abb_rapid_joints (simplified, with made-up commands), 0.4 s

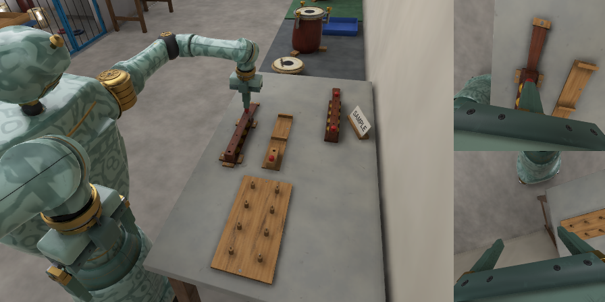R joints 142 45 -99 116 -97 118 -150, 410 -182 272, 0 0 -100, 0 100 0, 110. L joints 103 96 -89 101 126 -111 -46, 382 565 85, -1 1 -100, 100 6 -1, 0. Torso joints 231. Base. Camera 706 -316 713, -32 66 -68, 92 37 -7
T_ROB_R: MoveAbsJ [141.9,45.0,-98.8,115.5,-96.6,117.6,-149.6], v10, fine, tool0;
T_ROB_R: g_MoveTo 110.0;
T_ROB_L: MoveAbsJ [102.6,96.4,-88.9,100.6,125.7,-111.3,-46.0], v10, fine, tool0;
T_ROB_L: g_MoveTo 0.0;
Set_torso [230.7];
Set_base [0.0,0.0,0.0];

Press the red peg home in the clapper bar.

T_ROB_R: MoveAbsJ [141.8,44.6,-98.9,115.2,-96.6,117.6,-149.5], v10, fine, tool0;
T_ROB_L: MoveAbsJ [101.1,96.2,-90.7,100.3,123.1,-106.9,-48.5], v30, fine, tool0;
Set_base [0.0,0.1,0.0];
